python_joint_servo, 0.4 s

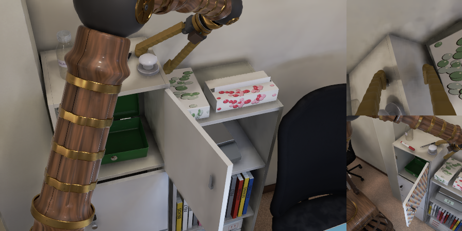R joints -48 26 93 -134 -73 -47, 417 764 1082, -56 41 -72, 76 -10 -65, 95. Camera 202 -369 1841, 18 73 -66, 97 -23 1
arm.servo_j([-0.833, 0.459, 1.628, -2.335, -1.273, -0.817])
arm.gripper.move(0.095)

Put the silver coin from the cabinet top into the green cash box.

arm.servo_j([-0.806, 0.495, 1.570, -2.352, -1.301, -0.818])
arm.gripper.move(0.094)
